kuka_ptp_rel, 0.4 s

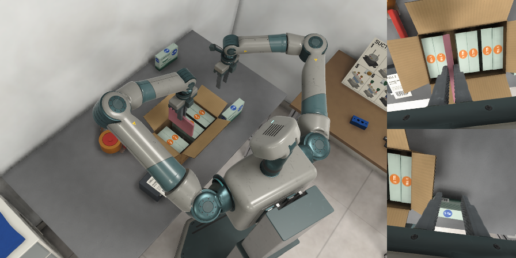R joints 108 38 -108 101 -78 81 40, 613 -210 222, 0 0 -100, 34 -94 0, 41. L joints 120 25 -113 115 111 -70 102, 510 72 259, 1 -2 -100, 34 -94 2, 10. Torso joints 715. Base. Camera -206 537 1574, 41 -31 -86, -48 -87 8

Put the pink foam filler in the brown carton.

R: PTP_REL {A1 0.05, A2 0.12, A3 0.02, A4 0.06, A5 0.03, A6 0.02, A7 -0.06}
L: PTP_REL {A1 -7.11, A2 -2.15, A3 -5.33, A4 0.60, A5 -10.17, A6 6.12, A7 4.81}
L: GRIP(0.7)
